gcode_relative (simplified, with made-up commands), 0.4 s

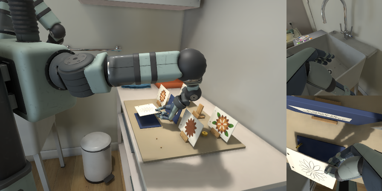R 444 -277 83, -11 97 -21, -4 -22 -98, 0, tips 13 32 105, 20 42 106, 6 43 106, -9 35 48. L 349 396 264, 53 35 -77, 55 -83 0, 81, tips 13 10 103, 18 -89 104, 3 -89 105, -11 -90 102. Base. Camera -233 -599 472, 79 48 -38, 53 -85 4

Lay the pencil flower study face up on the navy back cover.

T1 G91 G1 X-0.1 Y-3.0 Z-3.8 A-2.5 B4.7 C-0.9 S0.4
